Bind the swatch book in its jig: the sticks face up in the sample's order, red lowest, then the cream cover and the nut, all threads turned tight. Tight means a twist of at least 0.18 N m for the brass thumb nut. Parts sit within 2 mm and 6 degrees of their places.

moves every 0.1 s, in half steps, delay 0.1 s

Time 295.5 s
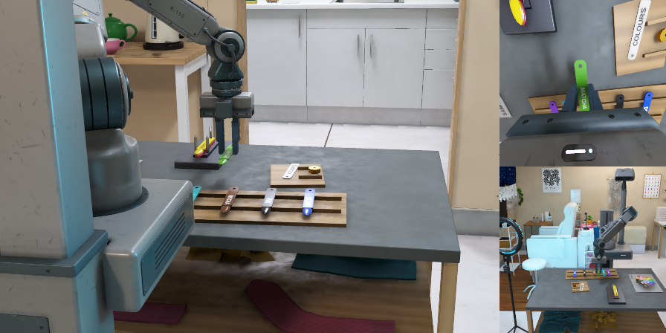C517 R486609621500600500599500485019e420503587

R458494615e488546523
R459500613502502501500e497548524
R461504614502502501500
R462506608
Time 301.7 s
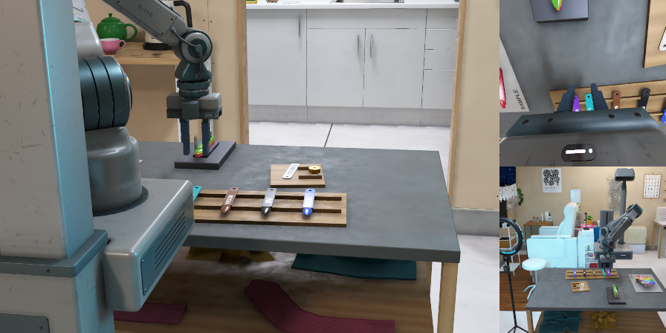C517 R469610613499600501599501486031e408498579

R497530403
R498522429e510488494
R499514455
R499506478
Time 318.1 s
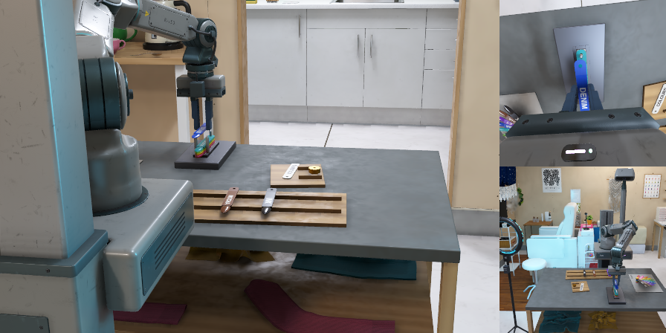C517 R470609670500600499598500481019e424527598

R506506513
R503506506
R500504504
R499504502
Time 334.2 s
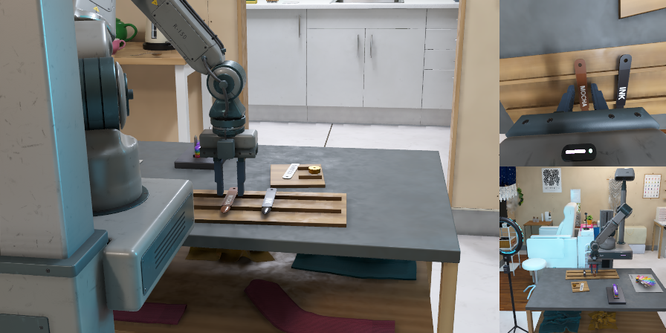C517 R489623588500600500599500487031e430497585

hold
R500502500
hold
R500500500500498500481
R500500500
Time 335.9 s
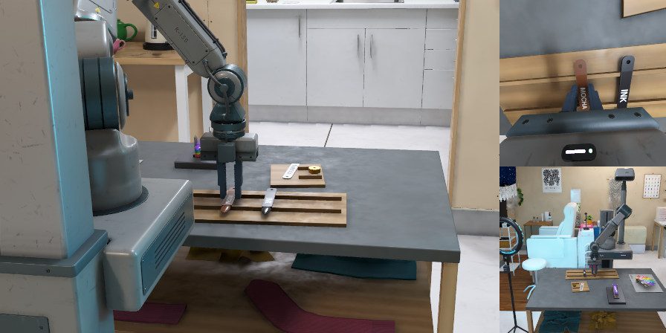C517 R489624588500600500599500487019e431499586

hold
hold
R500484500
R497464505
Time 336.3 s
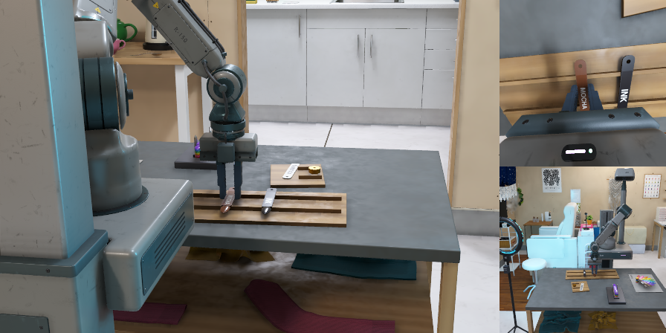C517 R489624588500600500599500487019e431499586

R491446534500502500500
R484440570e448490481
R476454600500502500500e444510497
R472472618500502500500e452528511
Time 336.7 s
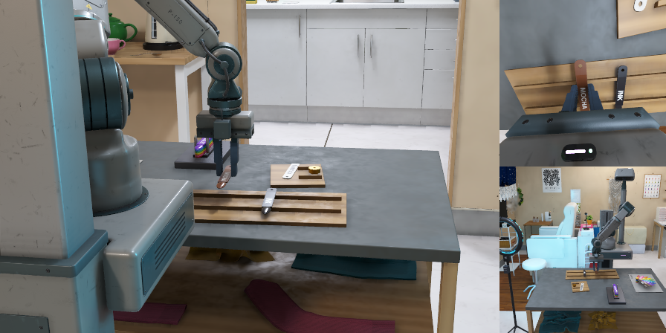C517 R486613597500600500599500486019e425495582

R469482628500504500500e464538518
R468484630e473542521
R469484628503504499500e481544524
R470488629
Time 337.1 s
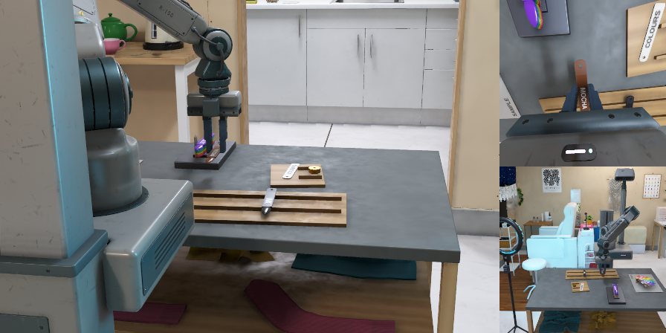C517 R479608624500600499599500484019e416502585

R470496629502504501500
R470502629
R471506624502502501500
R472506614503502499500
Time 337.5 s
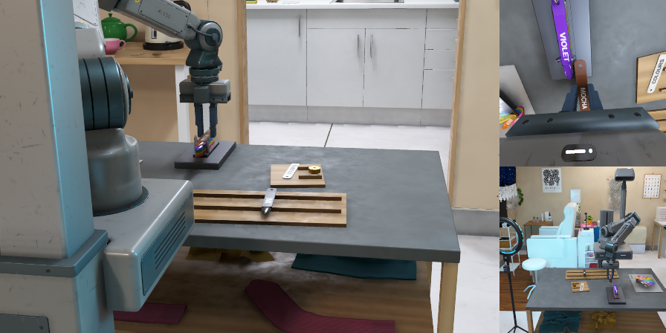C517 R472608651500600499598500482019e416513591

R480506586
R488504556
R496502526
hold
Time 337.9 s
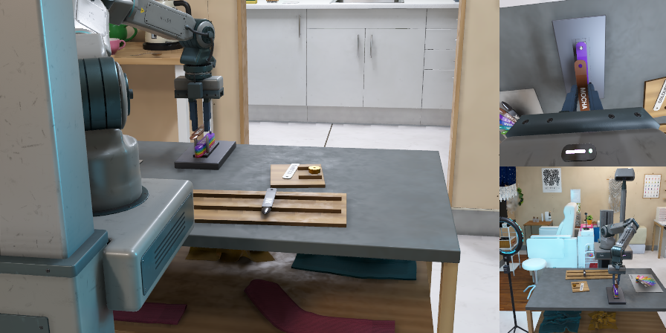C517 R468609667500600500598500481019e421524597

R500500500
hold
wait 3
R502500501
hold
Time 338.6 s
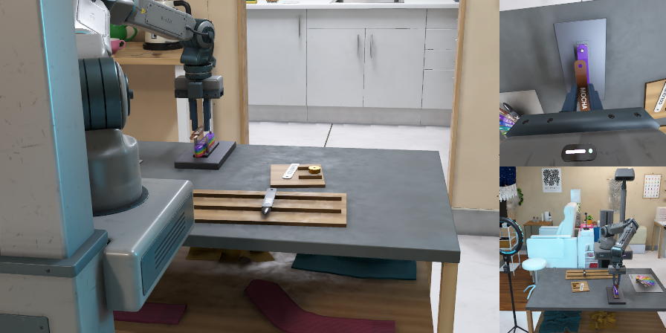C517 R468609667500600501598500481019e422524597

hold
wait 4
R504500509
R509500519e515520509
R510504522e519524511
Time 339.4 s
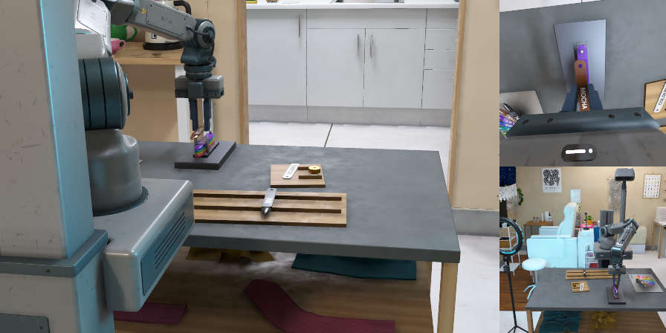C517 R469609668500600501598500481019e422525597

R509506519e521522512
R506506513
R505506508
R501504503
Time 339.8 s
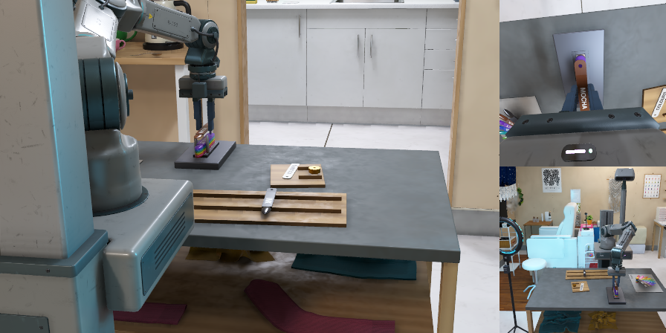C517 R471610672500600500598500481019e426529599

R500504500
hold
hold
hold
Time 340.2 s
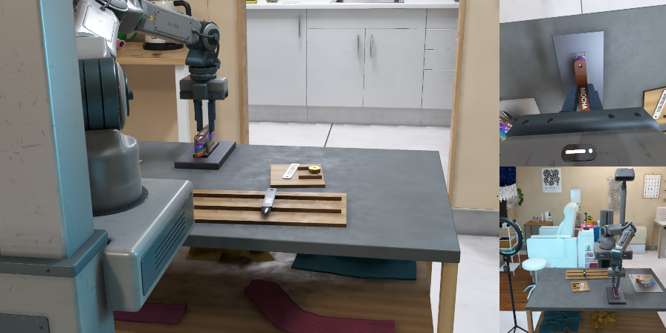C517 R471611673500600501598500481019e426530600

hold
hold
hold
hold
R497500501
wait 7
R503502499
R503506499
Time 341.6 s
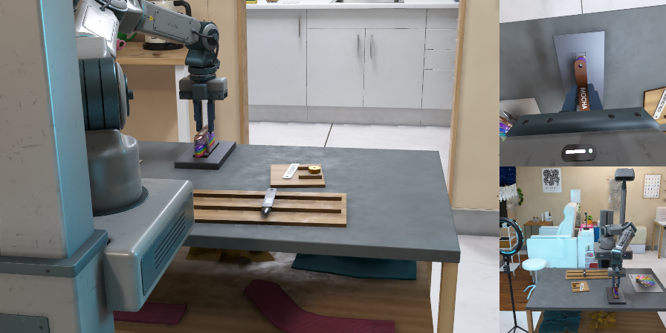C517 R470611673500600501598500481019e426530599

R500508500
R500514500
R500518500
R500518500
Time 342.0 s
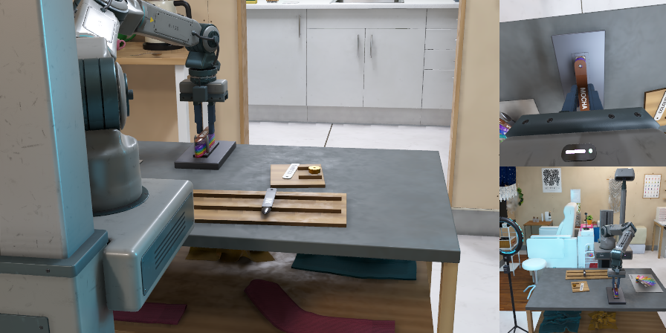C517 R471612673500600501598500481019e426531600

R500514500
R500508500
hold
hold
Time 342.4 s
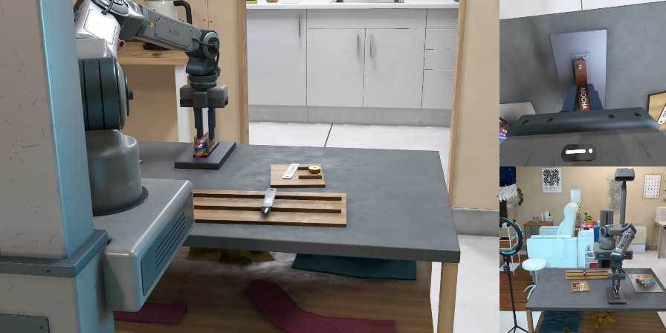C517 R470615673500600501598500481019e427532600

R500500500500500500512
hold
hold
hold
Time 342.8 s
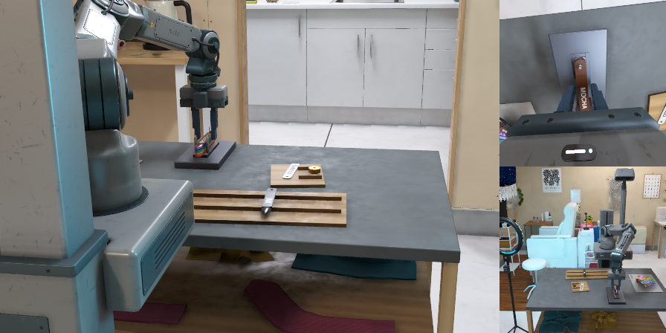C517 R470616673500600501598500481031e427532600

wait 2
R500482500
R504466493
R518454462
R532458426
